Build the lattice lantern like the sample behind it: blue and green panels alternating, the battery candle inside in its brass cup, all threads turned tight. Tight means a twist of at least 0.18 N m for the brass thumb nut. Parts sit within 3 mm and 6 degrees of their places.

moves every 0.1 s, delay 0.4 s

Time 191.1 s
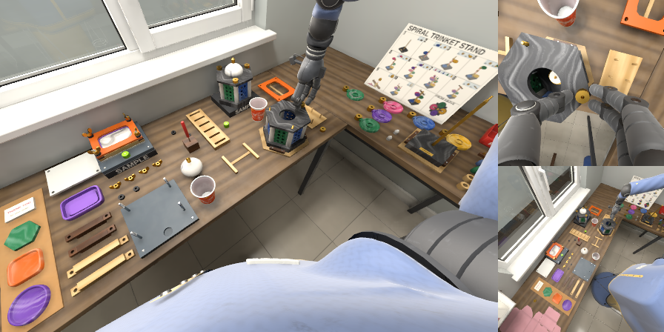C557 R555622403499600499567501574027t500474677i515524678m485524678e632487342

Rt500505500i500495500m500494500e504508502
R499498499500502500500t500505500i500495500m500494500
R499498499500504499500t500505500i500495500m500494500
R499498499500510499500t500505500i500499500m500499500
R498499499500525500500t500503499i500498499m500497499
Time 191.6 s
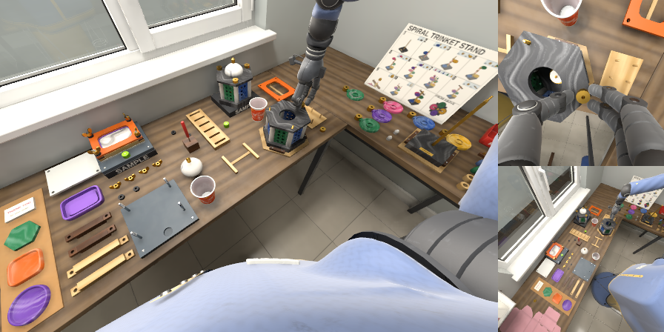C557 R555622403499600499565502576021t500477677i515521678m485521678e633488342

R499499499501539500500t500506497i500495498m500494497
R499499500500546500500t500509496i500491497m500490496e504511503
R499499500500548500500t500509496
R498498500500547499500t500510496i500492497m500491497
R499498499500547499500e504511503
